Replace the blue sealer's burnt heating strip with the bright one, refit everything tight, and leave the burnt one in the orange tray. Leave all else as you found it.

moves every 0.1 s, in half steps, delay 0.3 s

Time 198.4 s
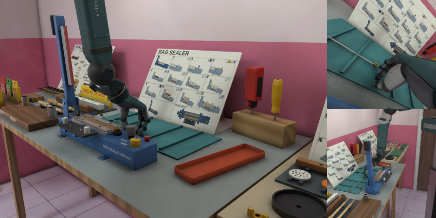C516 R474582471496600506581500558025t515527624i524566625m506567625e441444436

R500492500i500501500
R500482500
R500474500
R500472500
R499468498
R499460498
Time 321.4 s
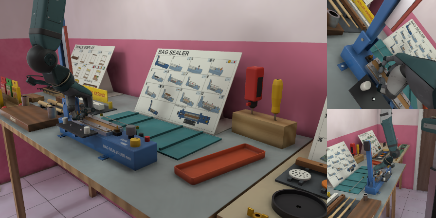C516 R435571463507600500553497585001t512535605i525558608m507544570e428432449

Rt500509498i501490497
Rt499507498i501492497
hold
Rt498507497i502492496
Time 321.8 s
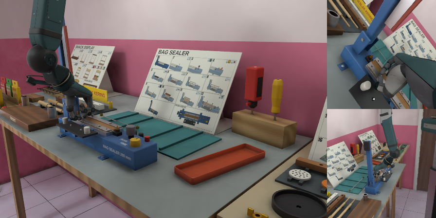C516 R435571463507600500553497585000t519536605i519556607m507544570e428432449

Rt498508497
hold
Rt498508497i502492496
Rt498509497i501491496
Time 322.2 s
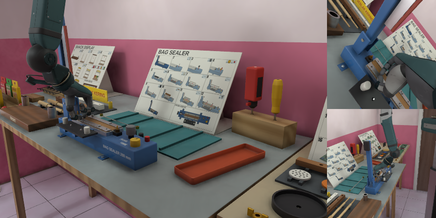C516 R435570463507600500553497585000t518536606i519555608m507544570e428431449

Ri501491496
hold
Rt497501499i503499499
Rt495498499i503502499
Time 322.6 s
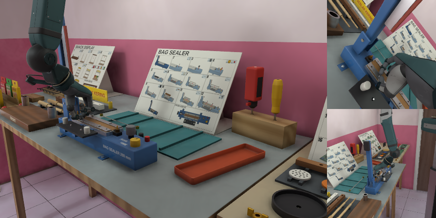C516 R435570463507600500553497585000t514537606i523555608m507544570e428431449

Ri503504500
Rt500497500i500505500
Rt505497500i495505500
Rt509497500i492504500
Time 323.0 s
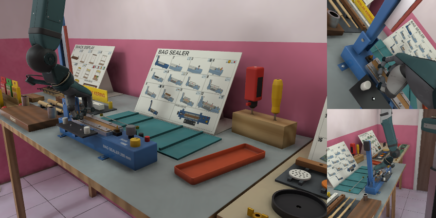C516 R435570463507600500553497585000t511538606i526553608m507544570e428432449

Rt508498500i492501500
Rt505501499i496497499
Rt502505499i499493498
Rt501509498i501490497
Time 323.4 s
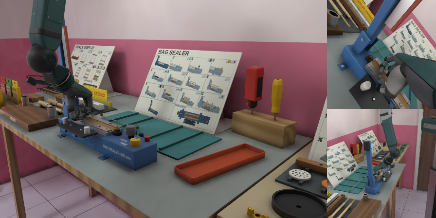C516 R435571463507600500553497585002t514534605i523559608m507544570e428432449

Rt499508498i501491497
hold
Ri502492496
Rt498508497i502492496
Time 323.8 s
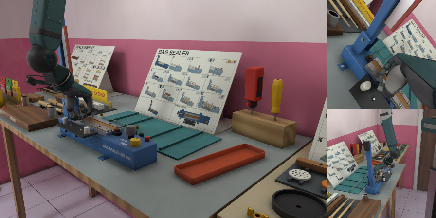C516 R435571463507600500553497585000t518536605i519555607m507544570e428432449

hold
Ri502492496
Rt499509496
Ri501491496
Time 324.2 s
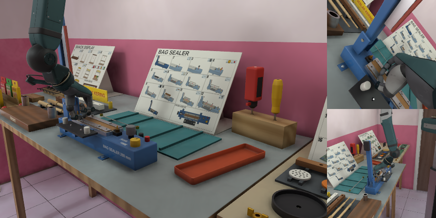C516 R435570463507600500553497585000t517536606i520555608m507544570e428431449

Rt500509497
Rt496502500i501498500
Rt495499500i502501500
Ri502503500
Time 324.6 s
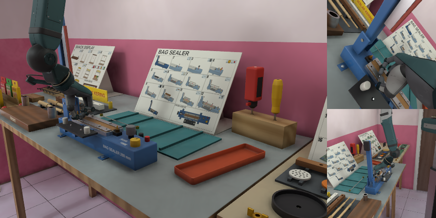C516 R435570463507600500553497585000t514537606i524554608m507544570e428431449

Rt499497500i502504500
Rt504497500i498505500
Rt508497500i494504500
Rt509498500i492503500
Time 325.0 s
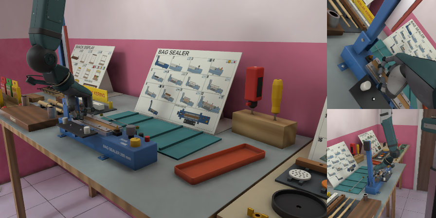C516 R435571463507600500553497585000t509537606i526554608m507544570e428432449

Rt506500499i494500499
Rt503503498i498495498
Rt501507497i501491497
Rt500509497i501490497
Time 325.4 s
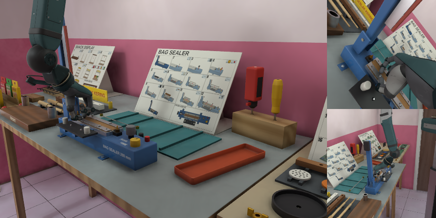C516 R435571463507600500553497585003t516534606i521559608m507544570e428432449

Rt499507498
Rt498507498
Rt498508497i502492496
hold
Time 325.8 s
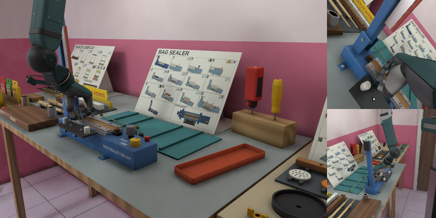C516 R435570463507600500553497585000t519536605i519555607m507544570e428432449

Rt498508496
Rt498509496i502492496
Rt499509497
Rt499509497i501491496
